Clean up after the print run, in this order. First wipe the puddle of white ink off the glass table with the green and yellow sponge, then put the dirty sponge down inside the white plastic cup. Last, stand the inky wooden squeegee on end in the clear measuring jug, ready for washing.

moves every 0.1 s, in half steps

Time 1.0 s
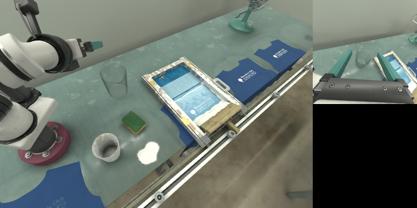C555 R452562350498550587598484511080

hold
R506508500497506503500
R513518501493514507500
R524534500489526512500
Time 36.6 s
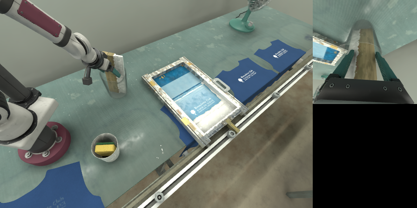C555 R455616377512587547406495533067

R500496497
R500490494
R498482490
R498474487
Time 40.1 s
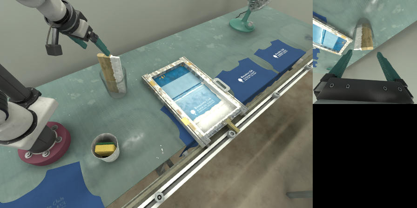C555 R453577365512587547406495533078

done
